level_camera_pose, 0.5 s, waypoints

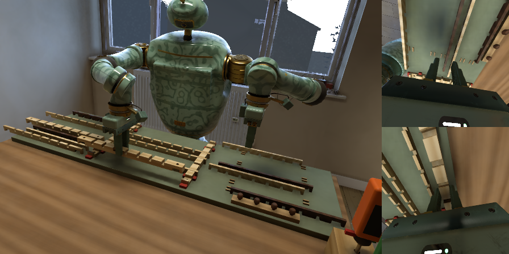R -184 381 679, 0 100 0, -37 0 -93, 21. L 210 326 688, 0 100 0, -36 0 -93, 30. Base. Camera 1231, 3 39 92, 100 -8 0
R454595420500600500463500407021 L552582422500600500464500407030 B500500500

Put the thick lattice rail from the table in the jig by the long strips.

R462599419500600500463500407000
